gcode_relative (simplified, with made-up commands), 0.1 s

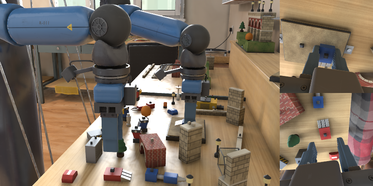R 307 -266 890, 0 0 -100, 12 -99 0, 44. L 454 -26 847, -1 1 -100, -1 -100 -1, 29. Base. Camera 461 -747 1138, -19 94 -29, 98 20 0

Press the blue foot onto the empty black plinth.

T2 G91 G1 X0.1 Y0.1 Z-0.6 A0.0 B0.0 C0.0 S1.2
